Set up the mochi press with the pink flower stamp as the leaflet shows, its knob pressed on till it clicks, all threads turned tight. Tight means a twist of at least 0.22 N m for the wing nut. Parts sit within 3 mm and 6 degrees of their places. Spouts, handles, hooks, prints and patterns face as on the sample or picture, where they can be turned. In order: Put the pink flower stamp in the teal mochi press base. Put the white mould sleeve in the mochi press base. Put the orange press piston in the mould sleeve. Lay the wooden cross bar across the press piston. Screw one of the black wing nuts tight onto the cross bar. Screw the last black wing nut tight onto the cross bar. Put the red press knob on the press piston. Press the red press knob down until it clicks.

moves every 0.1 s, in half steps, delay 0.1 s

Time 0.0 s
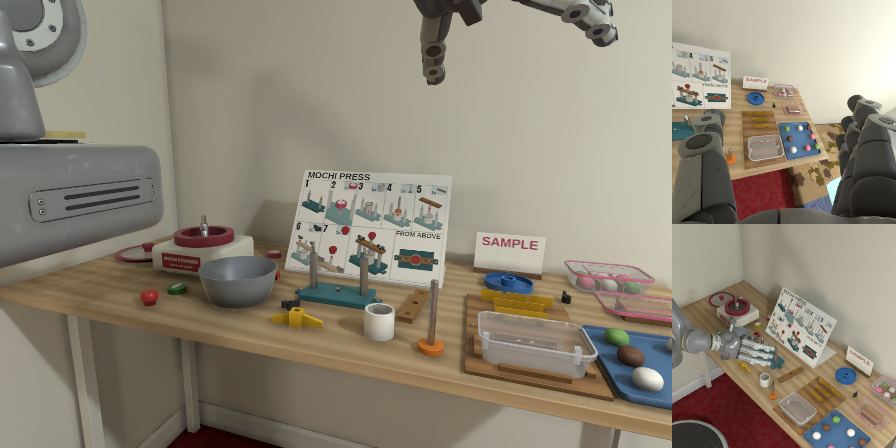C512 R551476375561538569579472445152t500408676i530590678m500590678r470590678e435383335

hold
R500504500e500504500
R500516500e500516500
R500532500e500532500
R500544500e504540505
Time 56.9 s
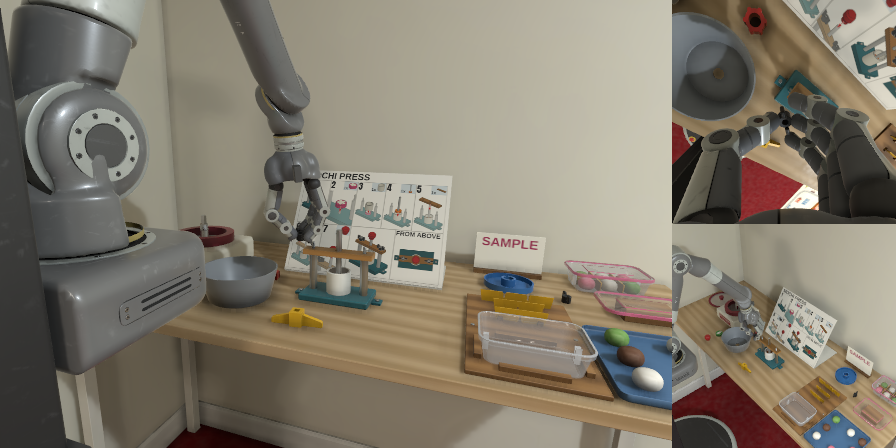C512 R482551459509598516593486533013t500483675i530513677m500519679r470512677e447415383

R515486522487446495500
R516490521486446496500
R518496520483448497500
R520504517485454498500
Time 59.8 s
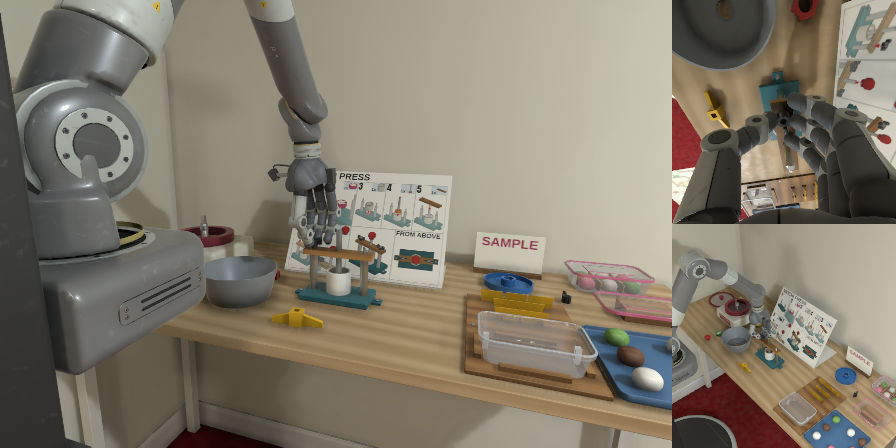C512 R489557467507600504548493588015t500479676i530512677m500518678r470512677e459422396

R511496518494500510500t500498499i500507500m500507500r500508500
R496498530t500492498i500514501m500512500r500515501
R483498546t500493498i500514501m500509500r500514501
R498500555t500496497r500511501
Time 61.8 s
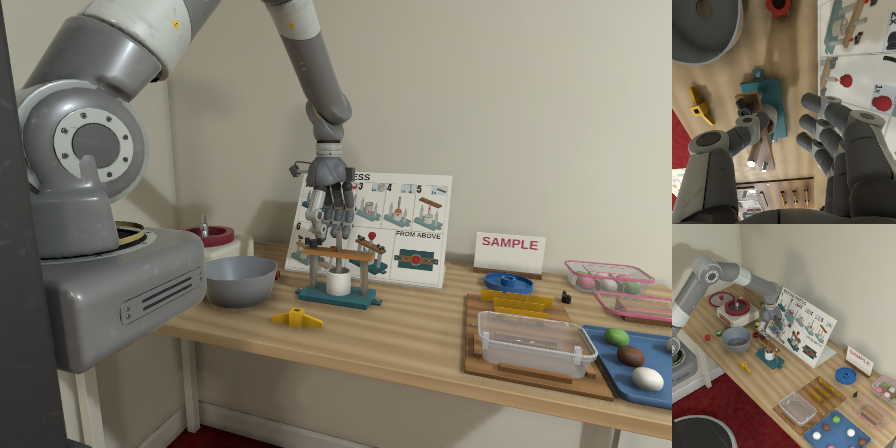C512 R498557476500600500548500588039t500469676i530530678m500531678r470530678e467429403

R451502474t500497501
R445502507t500496501
R454502540t500496501e493508519
R486502556
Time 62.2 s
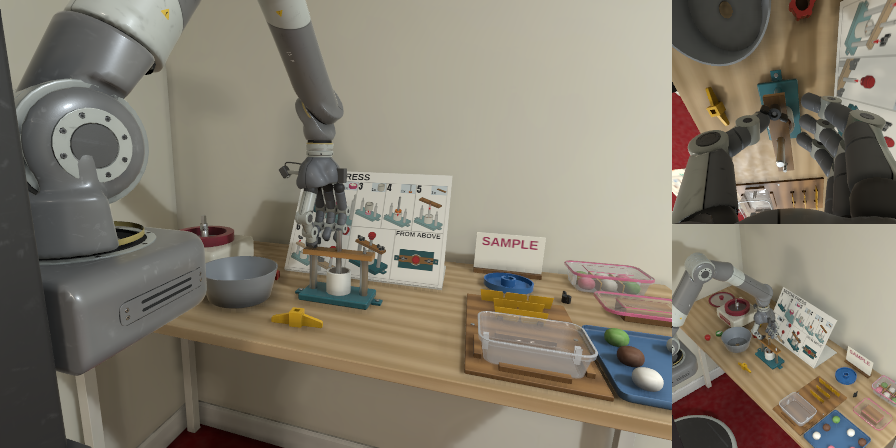C512 R491557470500600500548500588041t500467676i530530678m500531678r470530678e463425399

R523502553
R547500527
R559500495t500504500
R548502461t500503500
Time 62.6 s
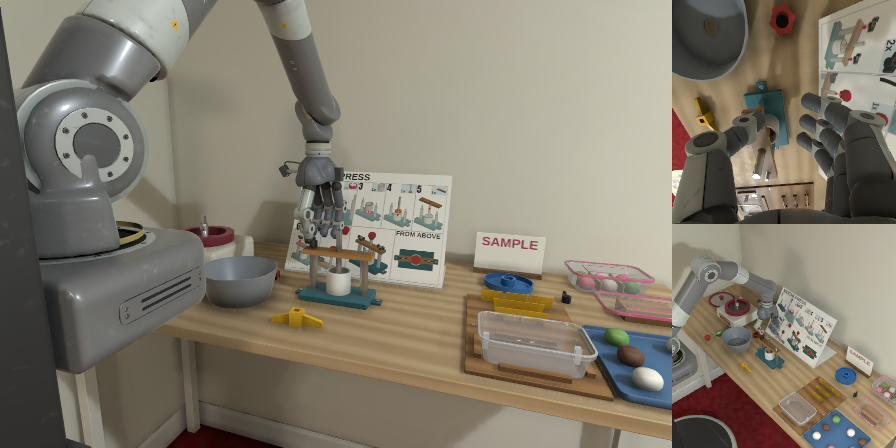C512 R492557480500600500548500588043t500465676i530530678m500531678r470530678e466430405

R520500442
R481500449
R453502470t500497500
R445502503
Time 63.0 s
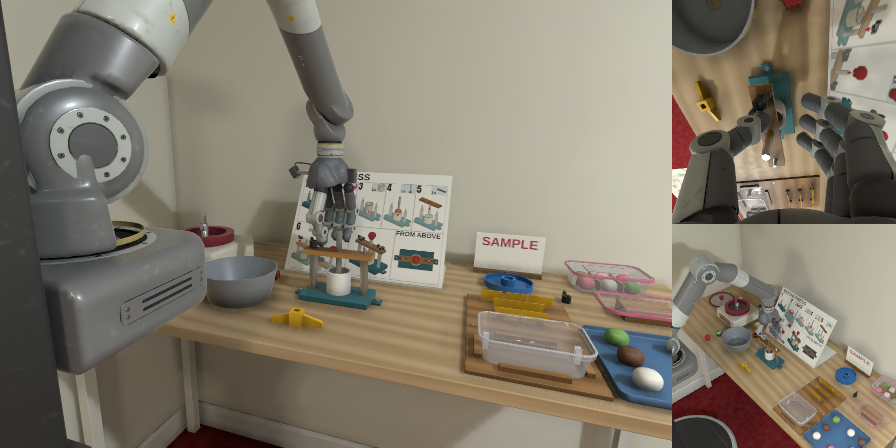C512 R496557471500600500548500588037t500470676i530530678m500531678r470530678e466427399

R451502536t500496500
R484502555
R519500555
R546500529t500502500
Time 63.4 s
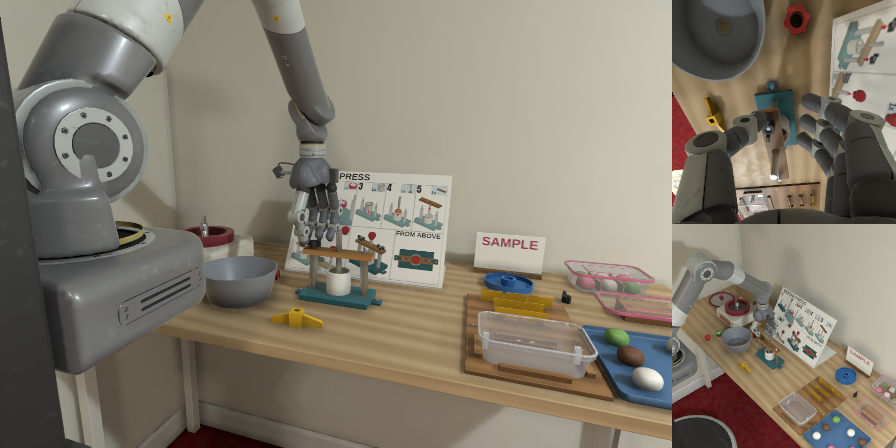C512 R488558476501600500547500588044t500464676i530530678m500531678r470530678e463427402

R558500499t500504500
R549502464t500503500
R524502442
R485500447
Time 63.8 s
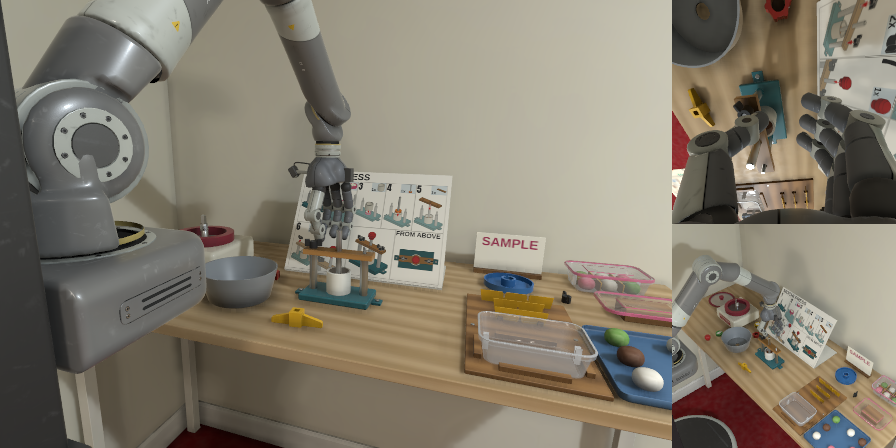C512 R497558477500600500548500588039t500469675i530530678m500531678r470530678e467430403

R455500467
R449502500t500497501
R455502529t500497501
R473502531t500498501
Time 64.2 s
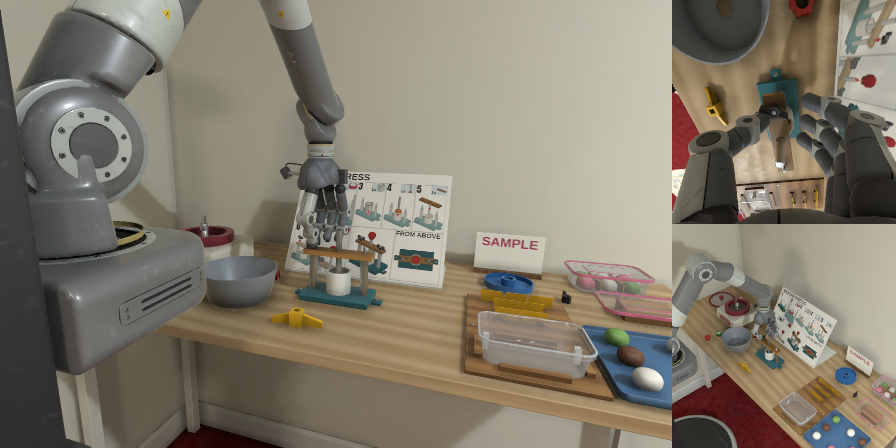C512 R491558470500600500548500588040t500467676i530530678m500531678r470530678e464426399

Rt500501500
hold
Rt500503499
R498500503
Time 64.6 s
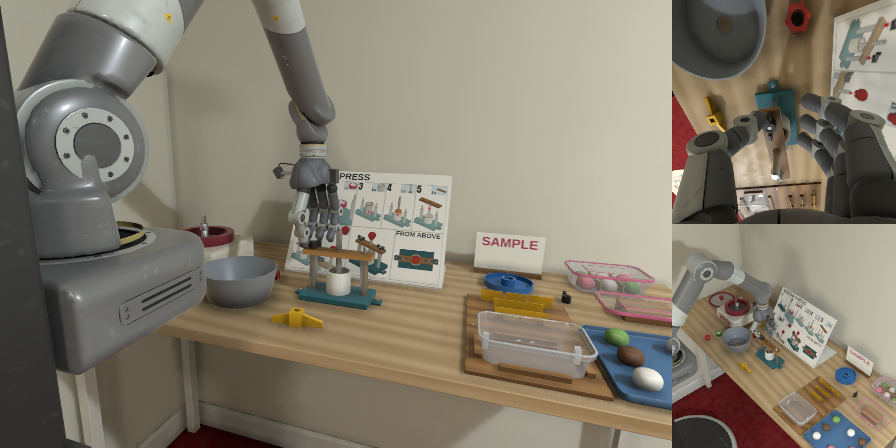C512 R488558473500600500548500588044t500464677i530530678m500531678r470530678e463426401

R499500506t500504499
R501500510
R501500514t500505499
R501498514
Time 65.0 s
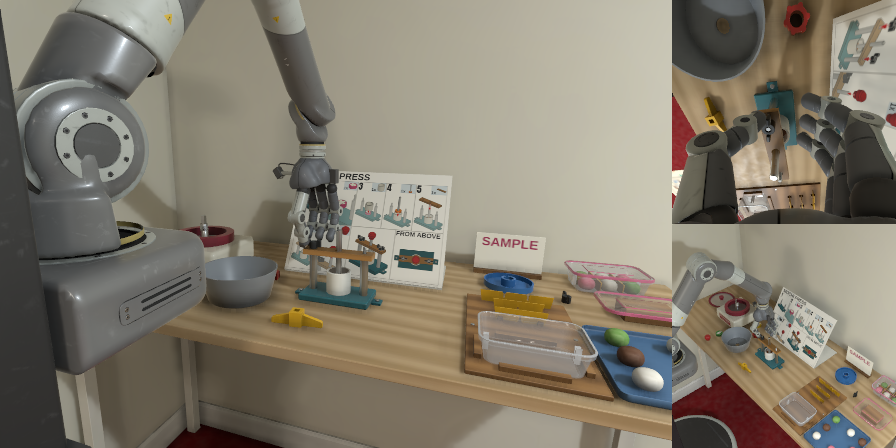C512 R488558474500600500548500588043t500464677i530530678m500531678r470530678e463427402

R504498514t500506498
R507500511t500507498
R510500511t500508498
R514498513t500510498
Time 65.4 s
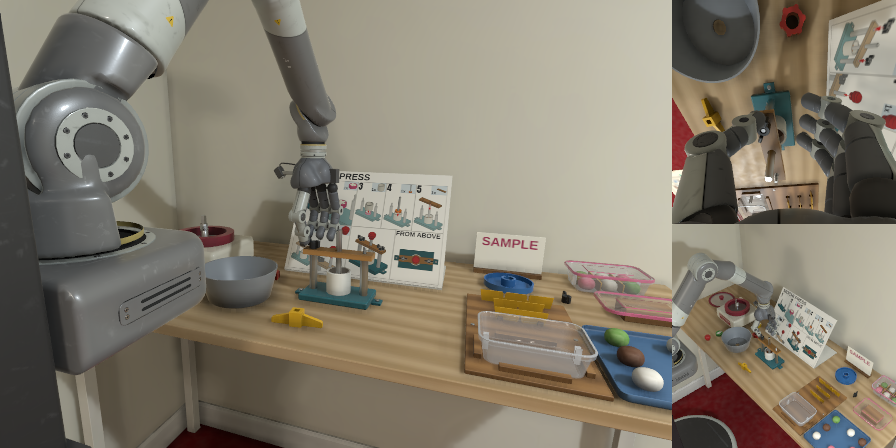C512 R488558476500600499548500588045t500463677i530530678m500531678r470530678e463428403

R516498512t500511498
R519498511t500512497
R523500509t500514497
R525500508t500516496
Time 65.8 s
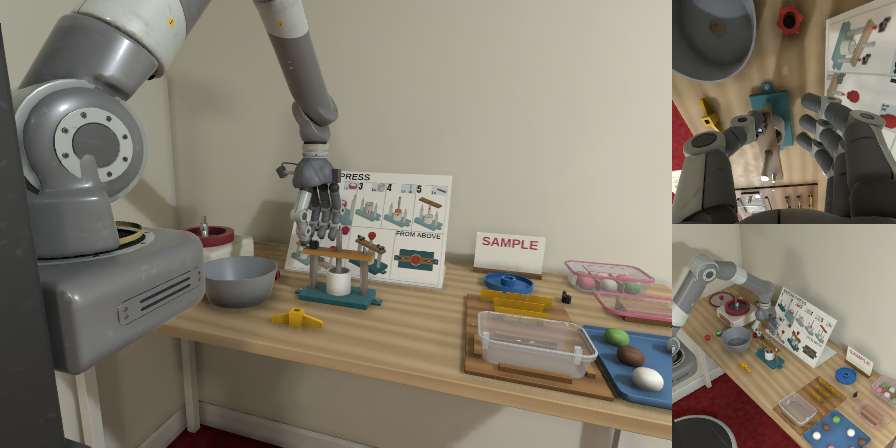C512 R489558477500600499548501588048t500460677i530530678m500531678r470530678e464429404

R527500509t500518496
R532500509t500520496
R537500508t500522495
R541500510t500524495
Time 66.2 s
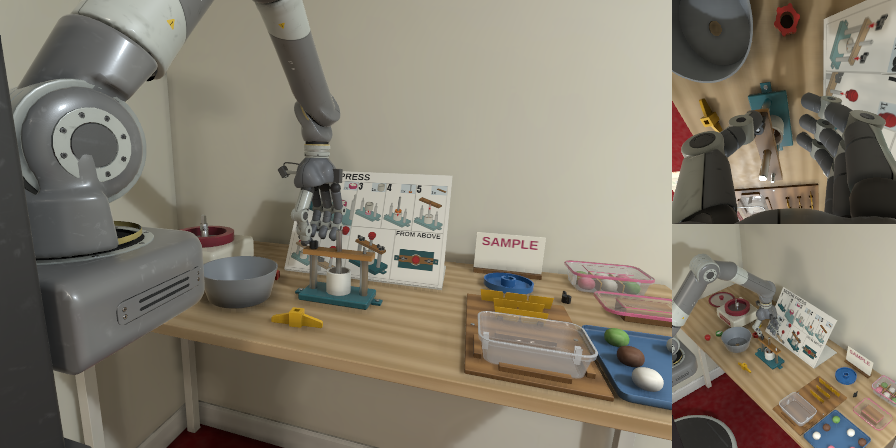C512 R490558478499600499549502587049t500459677i530530678m500531678r470530678e465429404

R504502500500500500500t500526494 B500500500
R503502499t500528493
Rt500526493
hold
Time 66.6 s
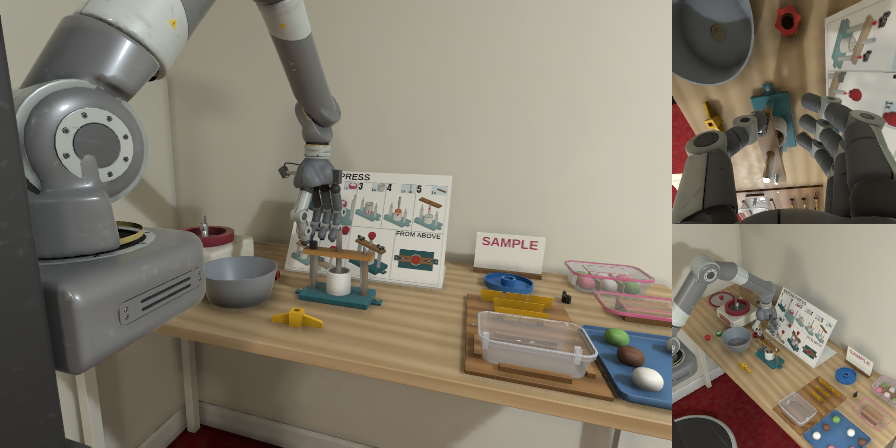C512 R489558477497600498551503586042t500465676i530530678m500531678r470530678e465429404

hold
hold
R510498511
R498496508
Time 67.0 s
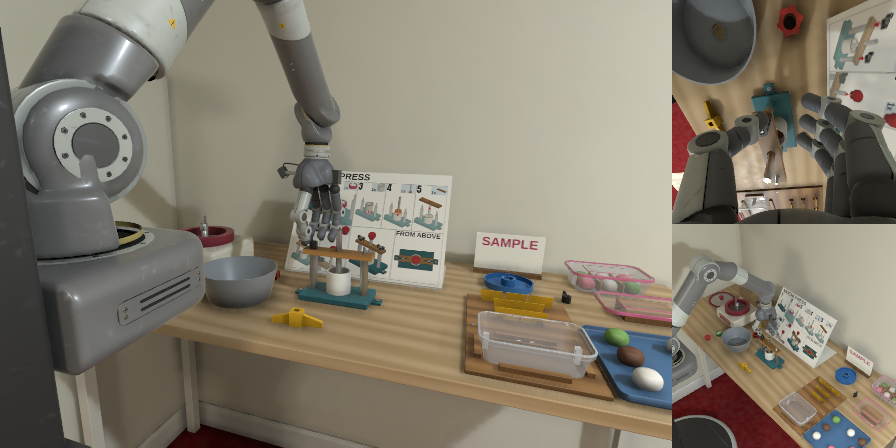C512 R489558477498600498550503586041t500467676i530530678m500531678r470530678e465429404

R485494505
R488492505
R499488502t500511496
R506480501503494499500t500494502
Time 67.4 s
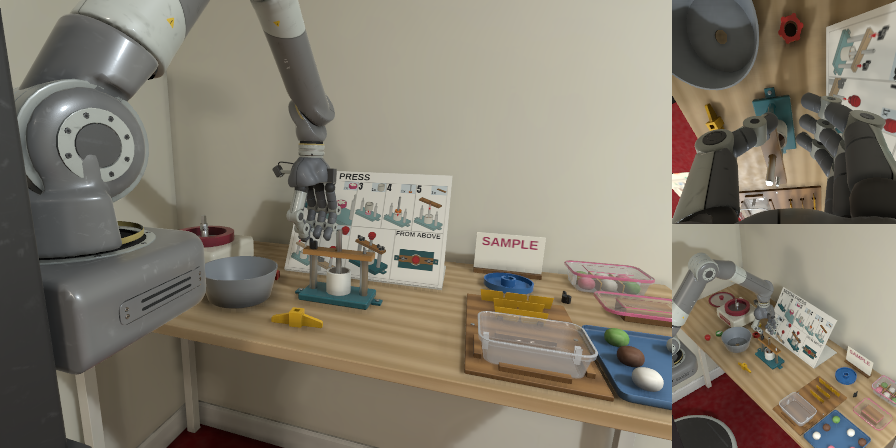C512 R486557477499600499550502587025t500483672i530530678m500531678r470530678e463428403

R509472505505488499500t500484505
R513470510509482496500t500483505
R518474513512474491500t500487503
R523484516513466489500
